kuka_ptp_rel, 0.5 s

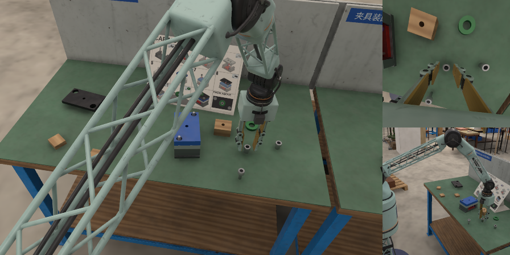R joints 26 58 86 0 36 -37, 831 -384 48, 0 0 -100, 19 -98 0, 48. Torso joints 253. Base. Camera 11 -265 943, 69 9 -71, 15 -99 2

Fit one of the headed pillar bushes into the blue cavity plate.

PTP_REL {A1 -0.01, A2 -0.08, A3 0.04, A4 -0.03, A5 -0.01, A6 0.03}
GRIP(19.5)
